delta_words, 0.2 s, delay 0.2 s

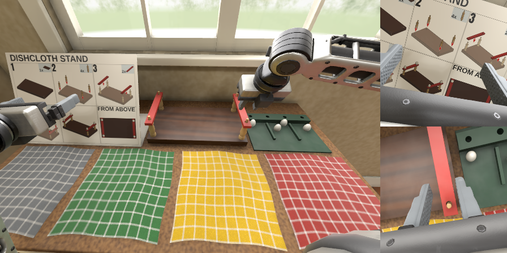R 182 262 387, 2 87 49, 100 0 -4, 34. L -337 190 298, -13 21 97, 99 0 14, 110. Base. Head -18 42. Camera 406, 0 67 74, 100 0 0

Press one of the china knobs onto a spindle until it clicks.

R right 9 near 1 tipaway 0 B500500500
